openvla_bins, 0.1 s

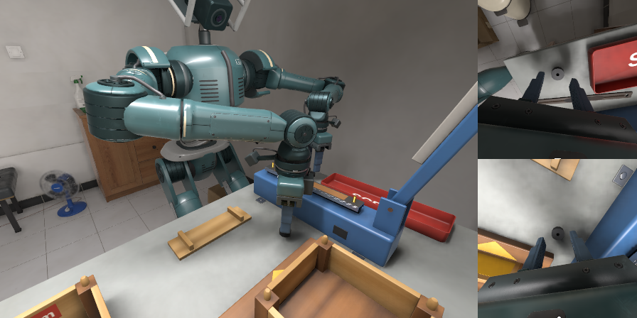R 105 134 490, 0 91 41, 22 -40 89, 46. L 248 19 744, 3 91 41, 23 39 -89, 47. Base. Camera 1149, -2 -91 -40

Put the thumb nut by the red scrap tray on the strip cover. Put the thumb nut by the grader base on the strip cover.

128 133 130 128 128 128 106 128 134 131 128 128 128 110 128 128 128
